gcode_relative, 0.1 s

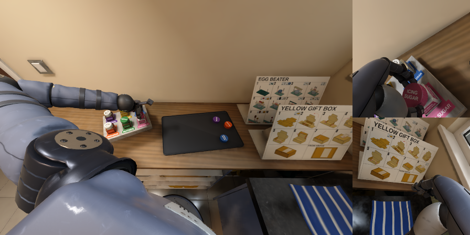R 379 -381 369, 0 0 -100, 100 0 0, 96, tips 15 -12 123, 21 106 124, 4 106 125, -13 107 122, -28 104 102. L 382 481 100, -1 1 -100, -74 -67 0, 37, tips 16 -21 124, 23 -72 126, 6 -73 125, -10 -41 58, -21 -41 53. Base. Head 34 50. Camera 114 42 635, 53 35 -77, 55 -83 0

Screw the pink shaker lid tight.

T2 G91 G1 X-1.1 Y-0.8 Z-1.3 A-0.1 B0.4 C-10.4 S21.9
